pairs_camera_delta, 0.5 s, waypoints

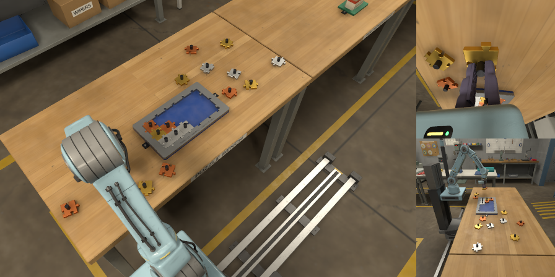R -337 103 1094, 0 55 84, -91 -36 23, 13. Base. Camera 1060, 1 -55 -84

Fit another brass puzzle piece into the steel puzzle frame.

position x=+63 y=-66 z=+37 rotation rx=+0.0 ry=+16.9 rz=+25.5 grip=-13
